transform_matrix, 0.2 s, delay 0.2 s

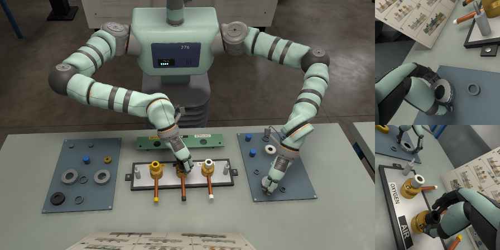R 544 1 71, -1 2 -100, 87 50 0, 34, tips 13 16 105, 20 62 105, 5 63 105. L 601 282 20, 0 0 -100, -87 50 0, 45, tips 13 -11 105, 20 -68 105, 5 -69 105. Base. Camera 988 -31 771, -65 7 -75, 7 100 2
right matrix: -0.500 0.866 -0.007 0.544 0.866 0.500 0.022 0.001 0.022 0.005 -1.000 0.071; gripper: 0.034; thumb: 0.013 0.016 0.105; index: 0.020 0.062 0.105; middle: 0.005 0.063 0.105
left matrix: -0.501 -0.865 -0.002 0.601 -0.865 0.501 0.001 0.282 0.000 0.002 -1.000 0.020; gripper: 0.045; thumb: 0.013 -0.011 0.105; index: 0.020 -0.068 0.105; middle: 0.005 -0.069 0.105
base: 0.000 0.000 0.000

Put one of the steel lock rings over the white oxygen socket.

right matrix: -0.500 0.866 -0.007 0.544 0.866 0.500 0.022 -0.007 0.022 0.005 -1.000 0.107; gripper: 0.048; thumb: 0.013 0.006 0.105; index: 0.020 0.072 0.105; middle: 0.006 0.073 0.105
left matrix: -0.501 -0.865 -0.001 0.601 -0.865 0.501 0.001 0.282 0.000 0.002 -1.000 0.020; gripper: 0.031; thumb: 0.015 -0.030 0.101; index: 0.019 -0.059 0.104; middle: 0.005 -0.058 0.103
